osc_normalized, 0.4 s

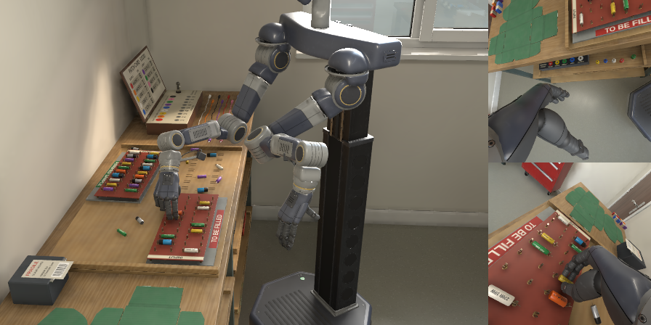R 583 17 56, 0 0 -100, 51 86 0, 7, tips 15 35 125, 24 58 125, 7 57 124, -10 41 60, -22 41 54. L 342 380 134, -42 0 -91, -91 0 42, 96, tips 15 12 123, 21 -106 124, 4 -106 125, -13 -107 122, -28 -104 102. Base. Camera 1062 1412 965, -42 -79 -44, -88 47 -1

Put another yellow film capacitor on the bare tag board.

[0.002, -0.001, -0.034, 0.000, 0.000, 0.000, 1.00, 0.000, 0.000, 0.000, 0.000, 0.000, 0.000, 0.000, 0.000, 0.000, 0.000, 0.000, 0.000, 0.000, 0.000, 0.000, 0.000, 0.000, 0.000, 0.000, 0.000, 0.000, -1.00, 0.000, 0.000, 0.000, 0.000, 0.000, 0.000, 0.000, 0.000, 0.000, 0.000, 0.000, 0.000, 0.000, 0.000, 0.000, 0.000, 0.000, 0.000]
